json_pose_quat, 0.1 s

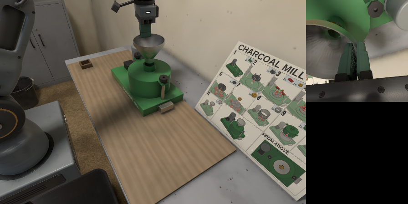R 555 178 265, 1 0 -100, 23 97 0, 5. Base. Camera 243 -420 521, 37 64 -67, 87 -50 1
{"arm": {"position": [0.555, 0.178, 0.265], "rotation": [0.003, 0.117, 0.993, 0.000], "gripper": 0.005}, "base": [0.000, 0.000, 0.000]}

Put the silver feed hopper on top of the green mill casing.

{"arm": {"position": [0.554, 0.178, 0.262], "rotation": [0.000, 0.117, 0.993, -0.004], "gripper": 0.000}}
